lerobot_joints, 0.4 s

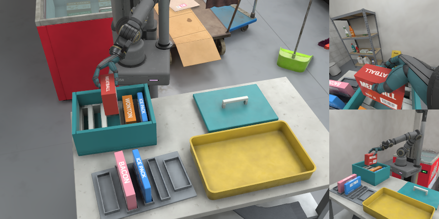R joints 63 -39 57 139 10 10 92, 468 -42 242, 77 16 -61, 21 -98 0, 47, tips 14 9 104, 18 68 105, 3 68 105. Torso joints 516. Base. Camera 1433 187 1072, -71 -1 -71, -1 100 0
{"j1.pos": 63.3, "j2.pos": -39.5, "j3.pos": 57.1, "j4.pos": 138.8, "j5.pos": 9.8, "j6.pos": 9.7, "j7.pos": 92.0, "grip.pos": 58, "thumb_x.pos": 14.0, "thumb_y.pos": 8.5, "thumb_z.pos": 104.4, "index_x.pos": 17.9, "index_y.pos": 67.8, "index_z.pos": 105.2, "middle_x.pos": 3.3, "middle_y.pos": 67.9, "middle_z.pos": 105.2, "t1.pos": 515.8, "forward.pos": 0.0, "left.pos": 0.0, "turn_left.pos": 0.0}

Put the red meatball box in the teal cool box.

{"j1.pos": 72.6, "j2.pos": -37.0, "j3.pos": 67.6, "j4.pos": 135.4, "j5.pos": 8.3, "j6.pos": 13.1, "j7.pos": 91.9, "grip.pos": 40, "thumb_x.pos": 15.4, "thumb_y.pos": 22.5, "thumb_z.pos": 103.3, "index_x.pos": 17.8, "index_y.pos": 59.5, "index_z.pos": 104.3, "middle_x.pos": 3.8, "middle_y.pos": 62.4, "middle_z.pos": 104.2, "t1.pos": 515.9, "forward.pos": -0.1, "left.pos": 0.1, "turn_left.pos": 0.0}
